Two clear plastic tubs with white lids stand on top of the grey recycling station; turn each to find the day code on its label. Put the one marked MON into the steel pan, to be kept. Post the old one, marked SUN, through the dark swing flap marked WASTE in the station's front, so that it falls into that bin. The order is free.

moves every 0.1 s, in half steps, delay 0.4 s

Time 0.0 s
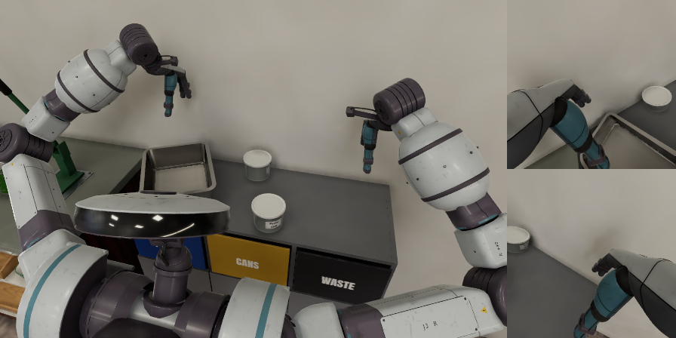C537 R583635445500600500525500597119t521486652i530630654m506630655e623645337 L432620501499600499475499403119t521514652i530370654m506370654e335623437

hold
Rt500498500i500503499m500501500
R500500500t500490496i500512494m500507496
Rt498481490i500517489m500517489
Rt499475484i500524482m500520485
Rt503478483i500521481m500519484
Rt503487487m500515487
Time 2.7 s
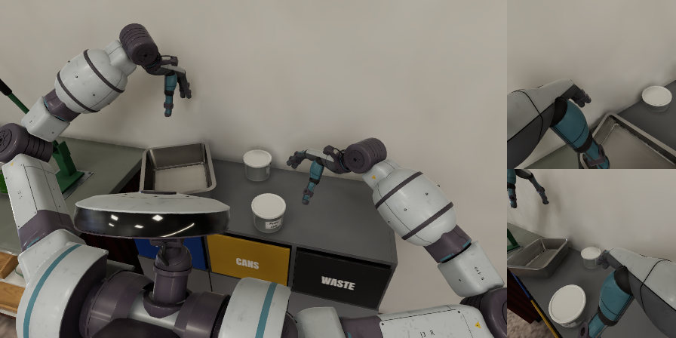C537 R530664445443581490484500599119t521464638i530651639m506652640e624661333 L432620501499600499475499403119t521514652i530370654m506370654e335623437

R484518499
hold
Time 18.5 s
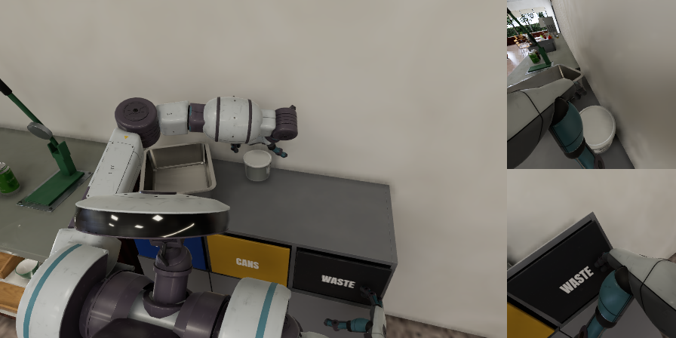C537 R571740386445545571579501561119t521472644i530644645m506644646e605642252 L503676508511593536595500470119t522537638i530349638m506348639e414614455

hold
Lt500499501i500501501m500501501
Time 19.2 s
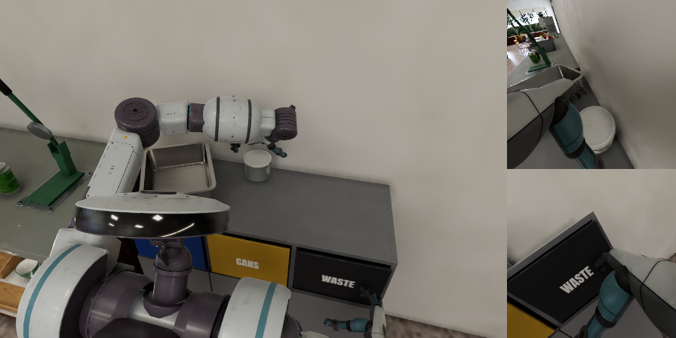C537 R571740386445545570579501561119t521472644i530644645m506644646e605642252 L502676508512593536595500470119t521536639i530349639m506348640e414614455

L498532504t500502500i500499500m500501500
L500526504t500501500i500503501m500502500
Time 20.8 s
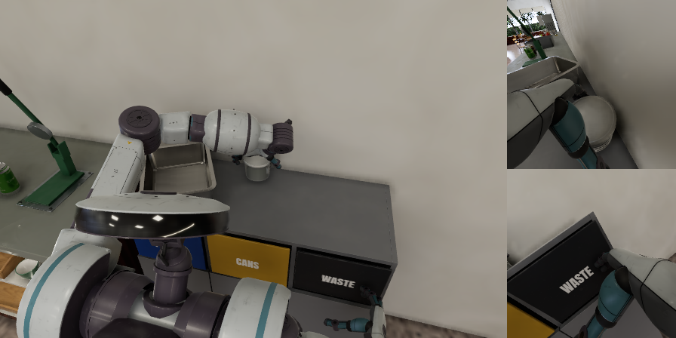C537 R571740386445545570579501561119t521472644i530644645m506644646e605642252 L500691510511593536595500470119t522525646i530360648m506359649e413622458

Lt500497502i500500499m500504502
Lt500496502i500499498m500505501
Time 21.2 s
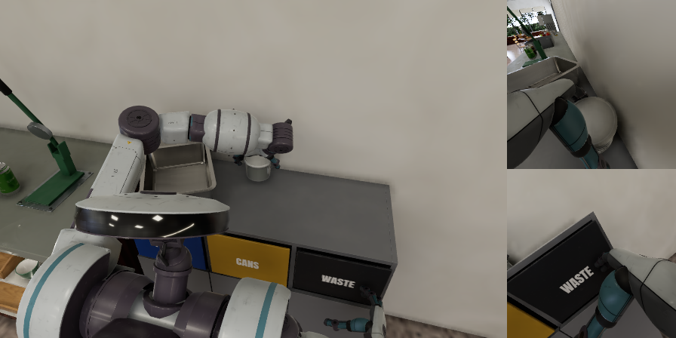C537 R571740386445545570579501561119t521472644i530644645m506644646e605642252 L500690510511593536595500470119t521521647i530365652m506367653e413622458

Li500498498m500506500
Li500497498
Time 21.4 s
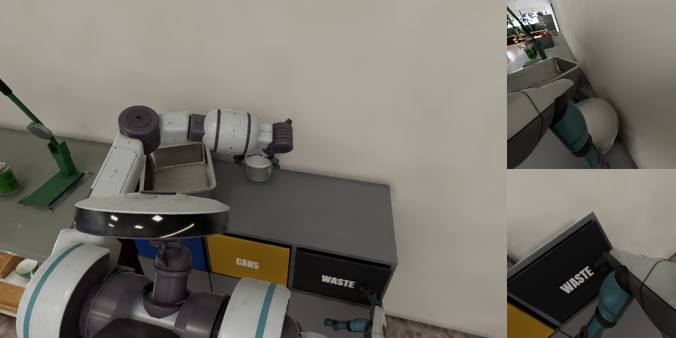C537 R571740386445545571579501561119t521472644i530644645m506644646e605642252 L500690510511593536595500470119t521520649i530366652m506369654e413622458

Lt500501500i500497498m500505500
Li500497498m500505500
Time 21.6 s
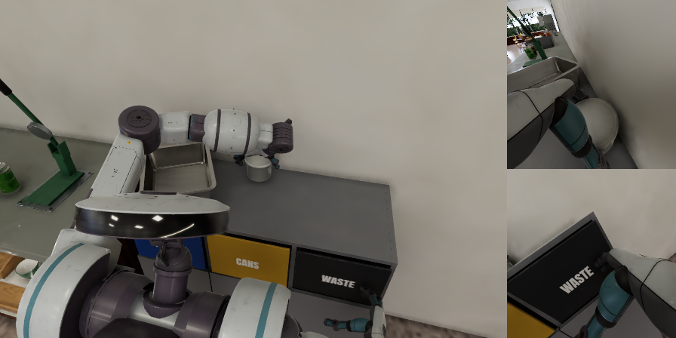C537 R571740386445545570579501561119t521472644i530644645m506644646e605642252 L500690510511593536595500470119t522520648i530366652m506372654e413622458

Li500497498m500505500
Li500497498m500505500
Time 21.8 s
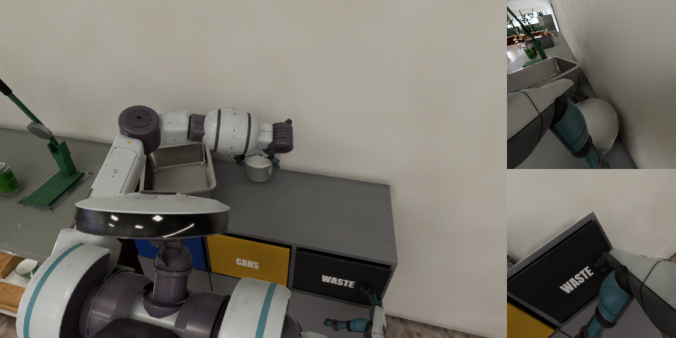C537 R571740386445545570579501561119t521472644i530644645m506644646e605642252 L500690510511593536595500470119t521521648i530367652m506375654e413622458

Li500497498m500505500
Li500497498m500505500
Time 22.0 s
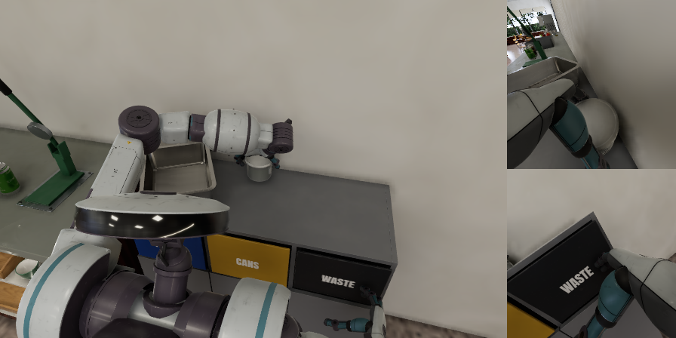C537 R571740386445545570579501561119t521472644i530644645m506644646e605642252 L500690510511593536595500470119t521521648i530367652m506378654e413622458

Li500497498m500505500
Li500497498m500505500
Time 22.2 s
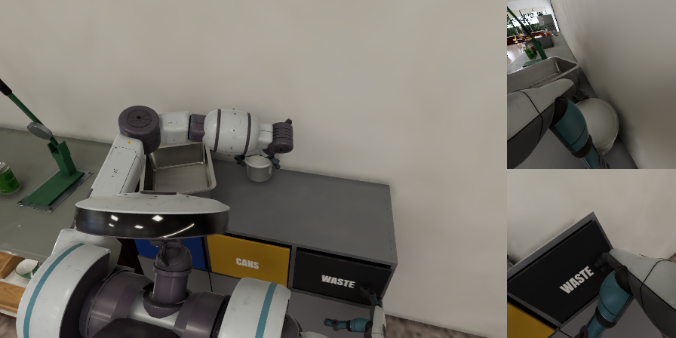C537 R571740386445545570579501561119t521472644i530644645m506644646e605642252 L500690510511593536595500470119t521522648i530367652m506381654e413622458

Li500497498m500505500
Li500497498m500505500
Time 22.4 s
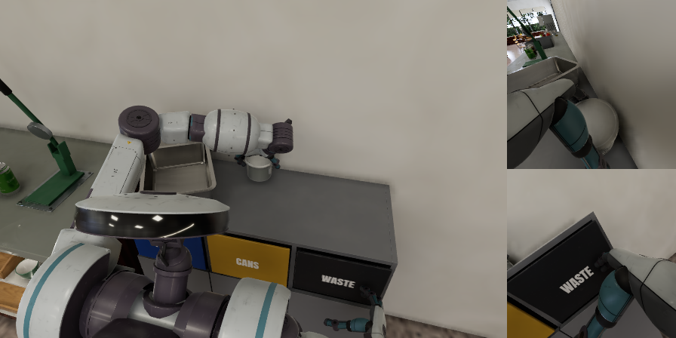C537 R571740386445545570579501561119t521472644i530644645m506644646e605642252 L500690510511593536595500470119t521522648i530367652m506384654e413622458

Lt500493502i500506502m500501500
Lt500485505i500511504m500503500
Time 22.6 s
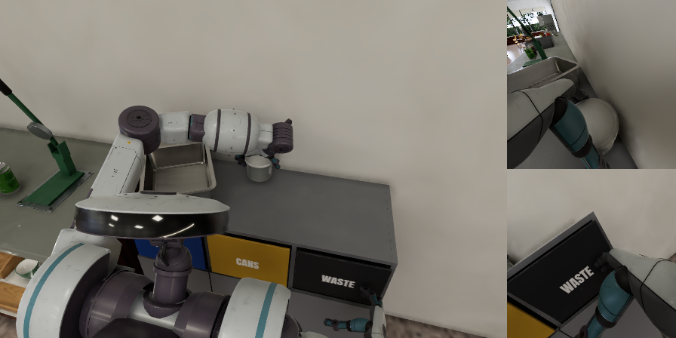C537 R571740386445545570579501561119t521472644i530644645m506644646e605642252 L500690510511593536595500470119t521522648i530367652m506387654e413622458

Lt500477506i500514504m500505500
Lt499479505i499513503m500507499
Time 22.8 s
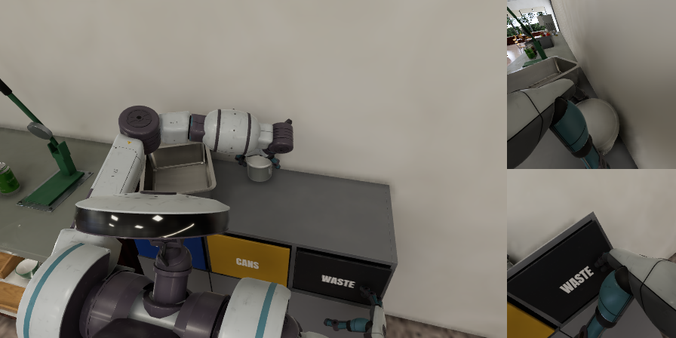C537 R571740386445545570579501561119t521472644i530644645m506644646e605642252 L500691510511593536595500470119t521522647i530368652m506389654e413622458

hold
Lt498485503m500510499
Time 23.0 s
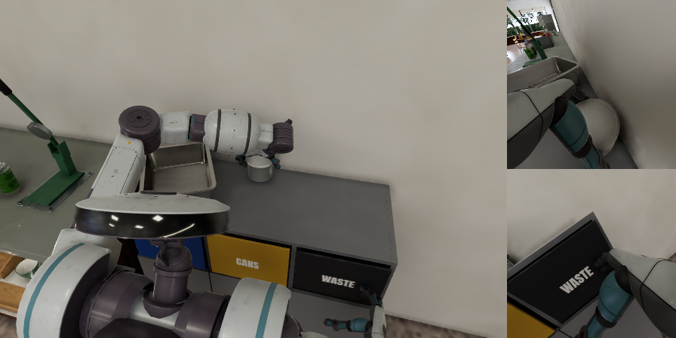C537 R571740386445545570579501561119t521472644i530644645m506644646e605642252 L501690510511593536595500470119t522521648i530371654m506390654e414622458

Lt498488502i499514504
hold
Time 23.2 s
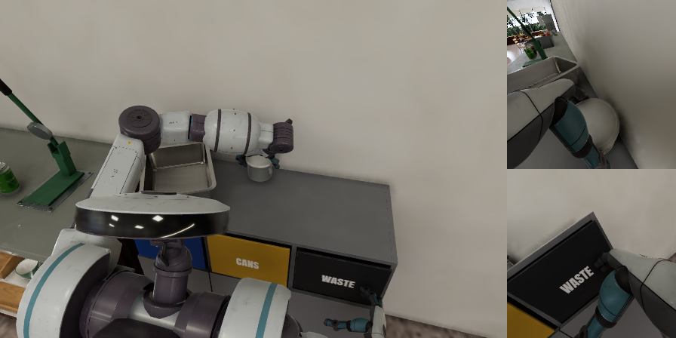C537 R571740386445545571579501561119t521472644i530644645m506644646e605642252 L501690510511593536595500469115t522516650i531372654m506389655e414622458

hold
Lt500489502i500502501m500494500
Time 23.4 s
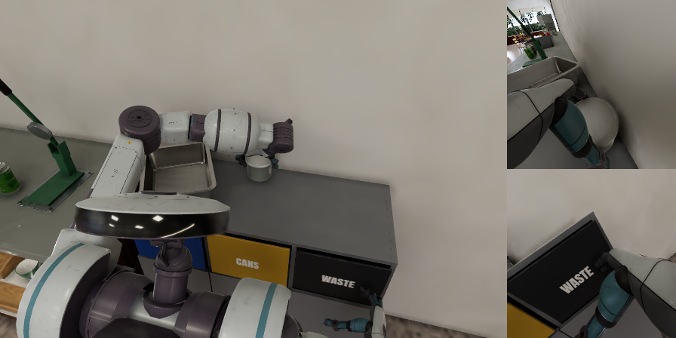C537 R571740386445545571579501561119t521472644i530644645m506644646e605642252 L501690510512593536595500469113t523512651i530371654m506387654e414622458

Lt501493502i500497499m500488500
Li500497498
Lt500496500i500501500m500492499
Lm500501500
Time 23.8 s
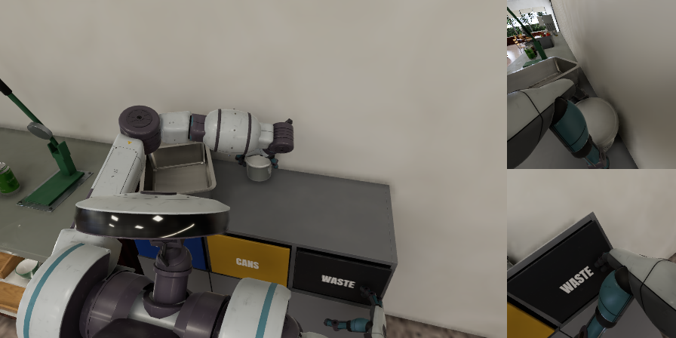C537 R571740386445545571579501561119t521472644i530644645m506644646e605642252 L501690510511593536595500470114t523512651i531367653m506387655e414622458

Lt500496501i500502501m500505500
Lt500497501i500501500
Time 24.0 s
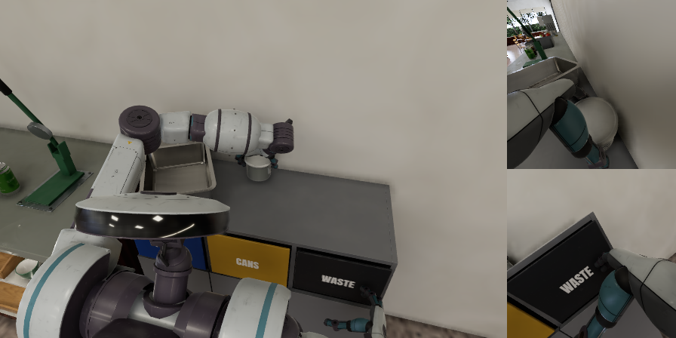C537 R571740386445545571579501561119t521472644i530644645m506644646e605642252 L501690510511593536595500469117t523510652i531363651m506382655e414622458

hold
Lt501495501i500502501
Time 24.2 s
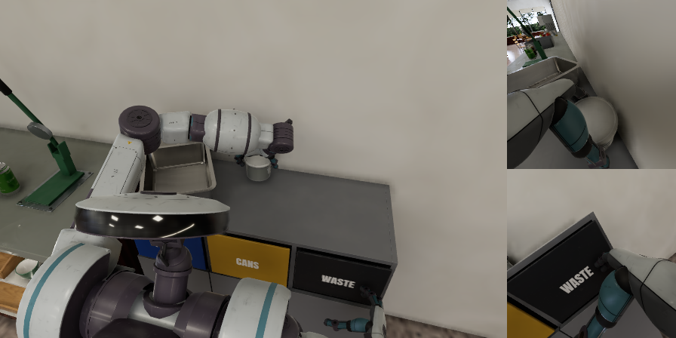C537 R571740386445545571579501561119t521472644i530644645m506644646e605642252 L501690510511593536595500469119t524511652i532361650m506375655e414622458

Lt501494501i499500500m500501500
Li500499499
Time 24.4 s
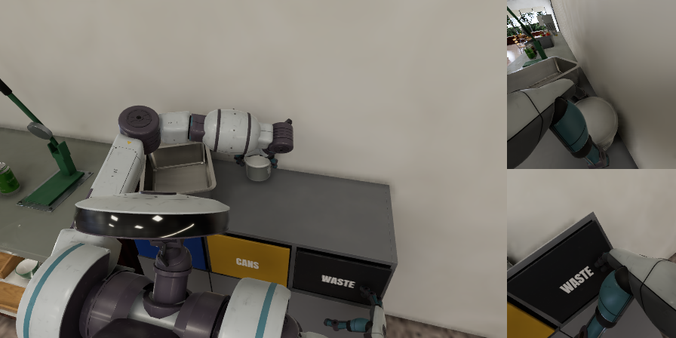C537 R571740386445545571579501561119t521472644i530644645m506644646e605642252 L500690510511593536595500470119t524510651i532362650m506377655e413622458

hold
Lt501490502
Lt502485503i500499500
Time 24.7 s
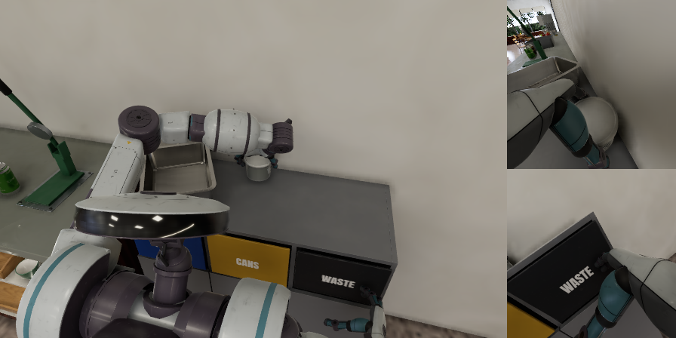C537 R571740386445545571579501561119t521472644i530644645m506644646e605642252 L500690510512593536595500469118t524510651i532362650m506380655e413622458

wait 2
Lt500491501i499504501
Lt500493501m500504500
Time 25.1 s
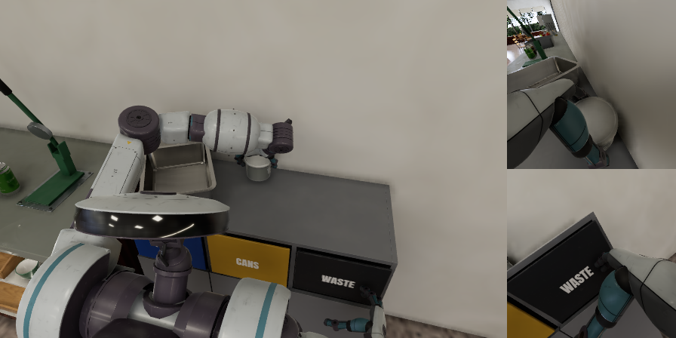C537 R571740386445545571579501561119t521472644i530644645m506644646e605642252 L500690510512593536595500469117t524508652i532361650m506381655e413622458

Li500504502m500506501
hold
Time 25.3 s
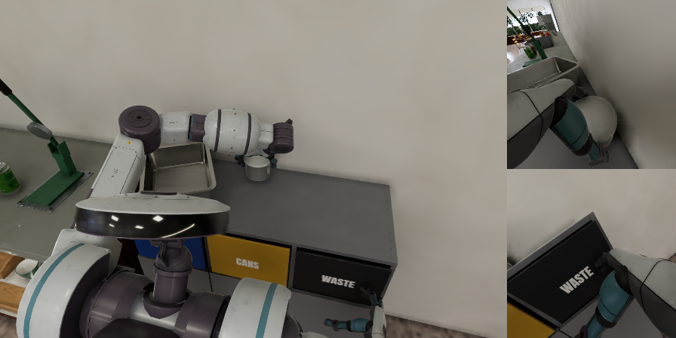C537 R571740385445545571579501561119t521472644i530644645m506644646e605642252 L501690510512593536595500469113t525503653i532358649m506379654e414622458

hold
hold
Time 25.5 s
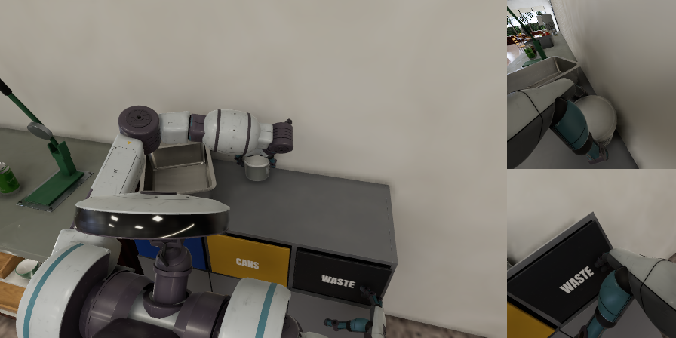C537 R571740386445545571579501561119t521472644i530644645m506644646e605642252 L501690510512593536595500469111t525501653i532360649m505378654e413622458

Li500503501m501503499
Lt500497500i499505502m501506499
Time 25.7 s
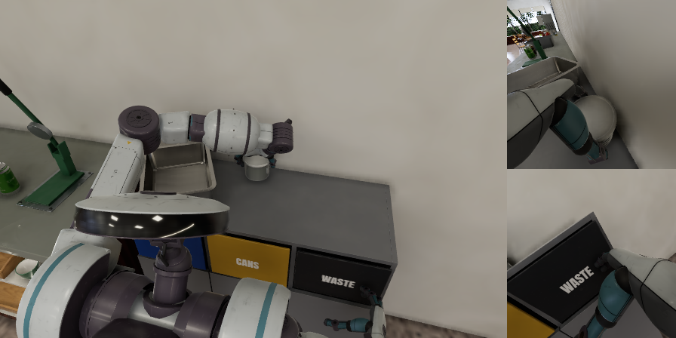C537 R571740386445545571579501561119t521472644i530644645m506644646e605642252 L500690510512593536595500469112t525501653i532359649m505379654e413622458

Lt501491501i497511504m501512500
Li496511504
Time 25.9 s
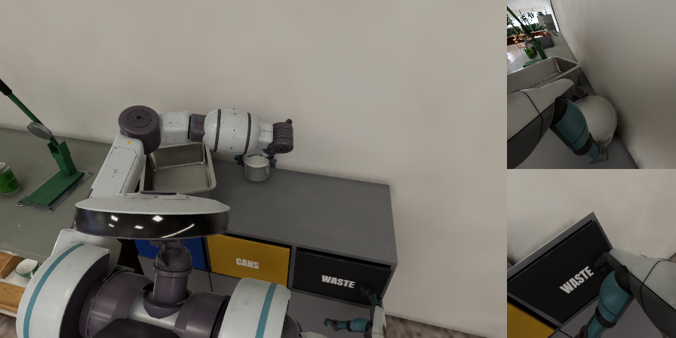C537 R571740385445545571579501561119t521472644i530644645m506644646e605642252 L500690510511593536595500470112t525502653i532358648m505380655e413622458

Li496510504m500511501
Lm500509500
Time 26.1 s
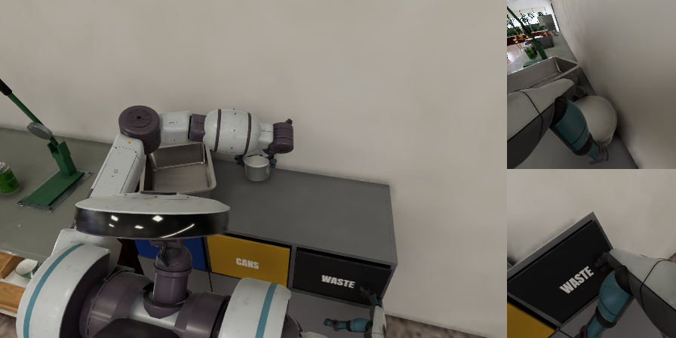C537 R571740386445545571579501561119t521472644i530644645m506644646e605642252 L501690510511593536595500470112t525502653i532359649m505379654e414622458

Li499507502
Lt499488502m501507500
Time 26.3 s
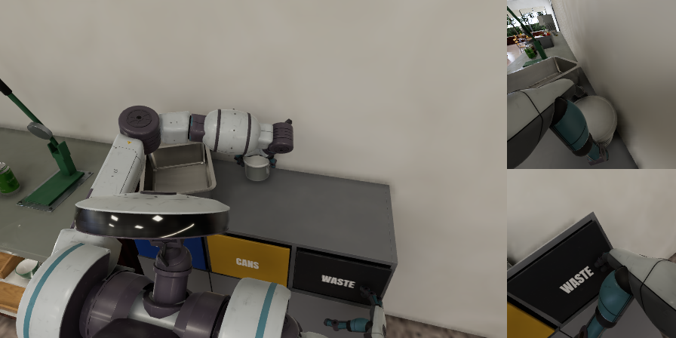C537 R571740386445545571579501561119t521472644i530644645m506644646e605642252 L500690510511593536595500470110t526502653i531363650m505381654e413622458

hold
hold
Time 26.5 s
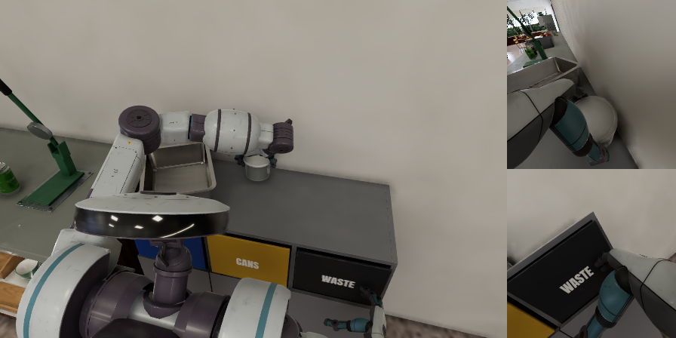C537 R571740386445545571579501561119t521472644i530644645m506644646e605642252 L500690510511593536595500470110t526504652i529363651m505383655e414622458

hold
L493486495500508498500
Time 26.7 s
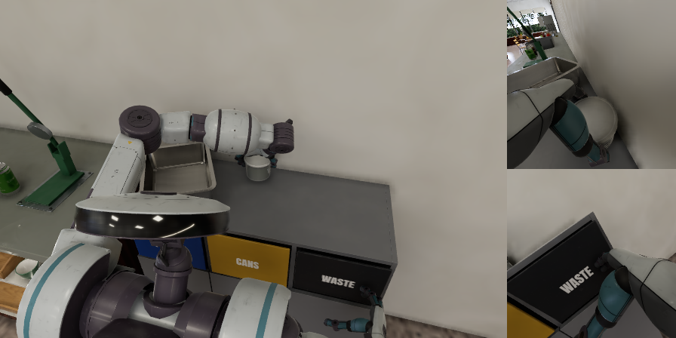C537 R571740386445545571579501561119t521472644i530644645m506644646e605642252 L501690510511593536595501470110t526505652i529365651m505383655e414622458

L489470487500516498500
L482462478500524498500e447468493
L477462468498528498500i499505502e439468491
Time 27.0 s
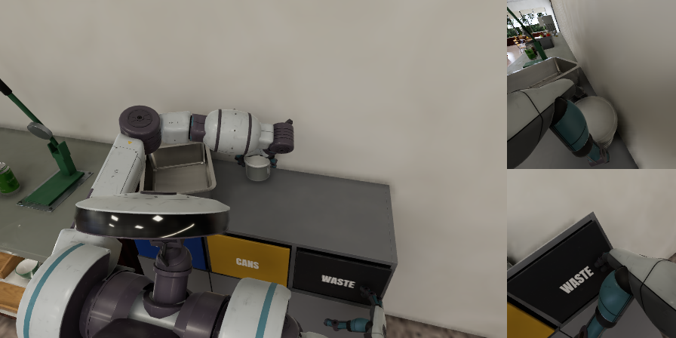C537 R571740386445545571579501561119t521472644i530644645m506644646e605642252 L501690510511593536595501469110t526505653i529366651m505383655e414622458

L477468464498534498500t500493501i499505502m501508500e431476492
L477478464498536498500i498506502e425480491
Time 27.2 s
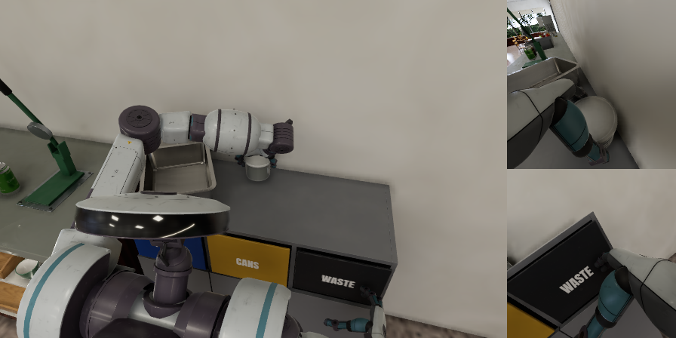C537 R571740386445545570579501561119t521472644i530644645m506644646e605642252 L500690510512593535595501468109t526504653i529366651m505382655e413621458

L475484464498538498500t501492501i498507502
L477486464498538498500
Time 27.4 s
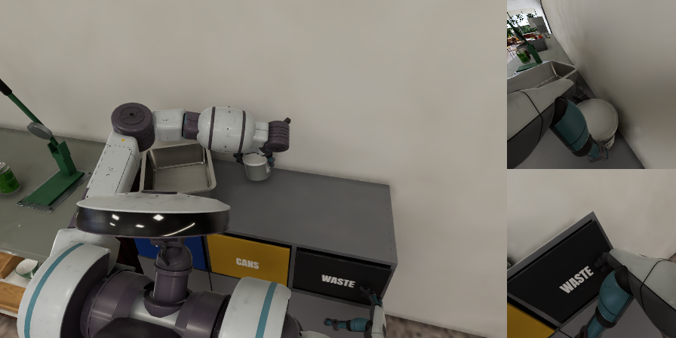C537 R571740386445545570579501561119t521472644i530644645m506644646e605642252 L499686508515593534591500460104t525500653i529368652m505383655e407618457

L479488466500536498500
L479490470500536498500e430496486
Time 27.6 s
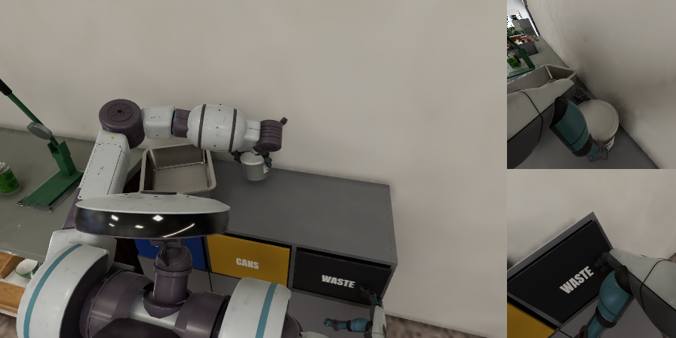C537 R571740386445545571579501561119t521472644i530644645m506644646e605642252 L497683504519593531586499449104t525500653i528369652m505383655e400615456

L479492472498536498500
L479492472498536500500
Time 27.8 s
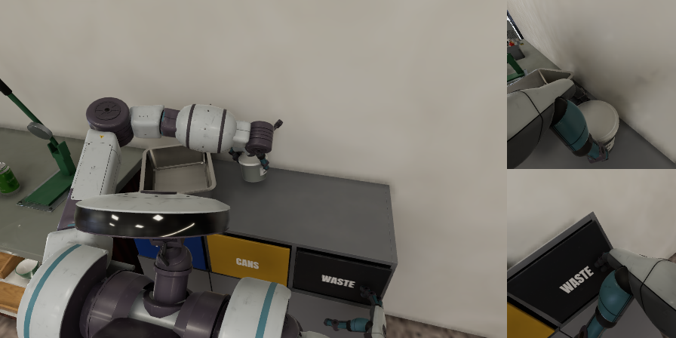C537 R571740386445545570579501561119t521472644i530644645m506644646e605642252 L494682500524593528578499437104t525501653i528370653m505384655e392614455

L482494474498536500500
L484494475498536498500
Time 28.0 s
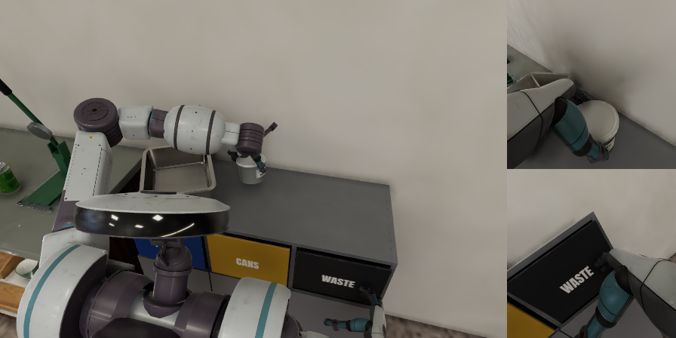C537 R571740386445545570579501561119t521472644i530644645m506644646e605642252 L492681496528593524568498427104t525501653i527370653m505384655e384614454

L486494479498530498500e446508485
L488496483498524498500e463506487
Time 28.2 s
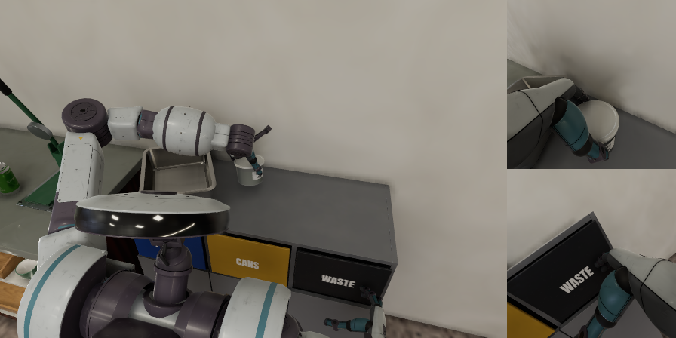C537 R571740386445545570579501561119t521472644i530644645m506644646e605642252 L491680493531593520558498419104t526501653i527370653m505384655e377614453

L493496491498514500500e477502492
L498496496
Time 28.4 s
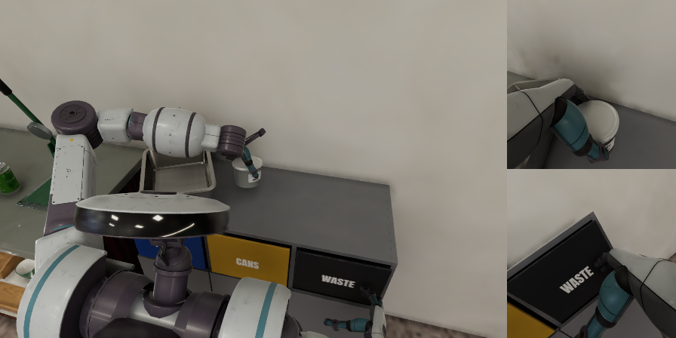C537 R571740386445545570579501561119t521472644i530644645m506644646e605642252 L489680489533593515547497412104t526501653i527370653m505384655e370615452

hold
hold
